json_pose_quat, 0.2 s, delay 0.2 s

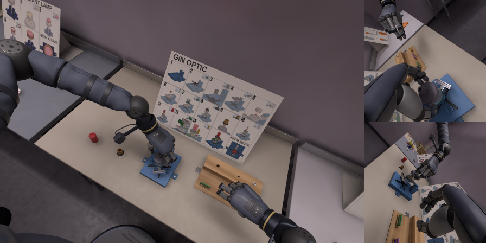R 455 -195 1033, 31 37 -87, 5 91 40, 24, tips 15 27 124, 24 66 126, 6 66 126, -10 40 66, -21 39 60. L 453 69 1000, 0 1 -100, 1 100 1, 56, tips 15 -11 124, 24 -83 126, 6 -82 125, -10 -41 64, -21 -39 57. Camera 216 -89 1647, 53 22 -82, 53 -84 12
{"right": {"position": [0.455, -0.195, 1.033], "rotation": [0.151, 0.058, 0.966, 0.200], "gripper": 0.024, "thumb": [0.015, 0.027, 0.124], "index": [0.024, 0.066, 0.126], "middle": [0.006, 0.066, 0.126], "ring": [-0.010, 0.040, 0.066], "little": [-0.021, 0.039, 0.060]}, "left": {"position": [0.453, 0.069, 1.000], "rotation": [0.001, -0.007, -1.000, -0.003], "gripper": 0.056, "thumb": [0.015, -0.011, 0.124], "index": [0.024, -0.083, 0.126], "middle": [0.006, -0.082, 0.125], "ring": [-0.010, -0.041, 0.064], "little": [-0.021, -0.039, 0.057]}}

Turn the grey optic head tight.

{"right": {"position": [0.455, -0.196, 1.032], "gripper": 0.023, "index": [0.024, 0.066, 0.125], "little": [-0.021, 0.039, 0.059]}, "left": {"rotation": [0.000, 0.174, -0.985, -0.003], "thumb": [0.015, -0.012, 0.124], "ring": [-0.010, -0.041, 0.065], "little": [-0.021, -0.039, 0.059]}}
